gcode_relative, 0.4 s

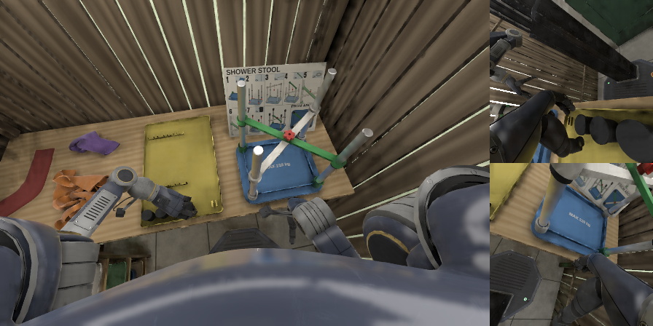R 167 -168 927, -40 2 -92, 88 -26 -39, 96, tips 15 -12 123, 21 106 124, 4 106 125, -13 107 122, -28 104 102. L 277 194 861, 20 -36 -91, 73 68 -10, 52, tips 15 -13 124, 24 -80 125, 6 -80 125, -10 -40 66, -21 -39 59. Base. Head -6 64. Camera 92 -6 1565, 44 -5 -90, -11 -99 0

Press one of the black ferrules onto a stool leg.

T2 G91 G1 X-0.2 Y-0.3 Z-24.2 A0.0 B0.0 C0.0 S52.1
